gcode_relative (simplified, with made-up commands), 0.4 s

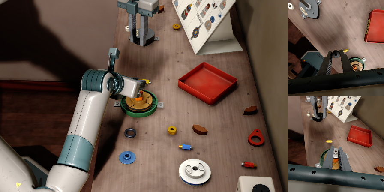R 610 -94 101, 47 67 -57, 82 -57 0, 16. L 627 87 141, 0 0 -100, 80 -60 0, 28. Base. Camera 513 -1127 951, 8 75 -66, 99 -11 0

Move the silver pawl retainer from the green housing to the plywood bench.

T1 G91 G1 X11.4 Y-77.7 Z-0.5 A0.0 B0.0 C0.0 S0.3
T2 G91 G1 X0.0 Y0.0 Z0.0 A0.0 B0.0 C0.0 S0.0
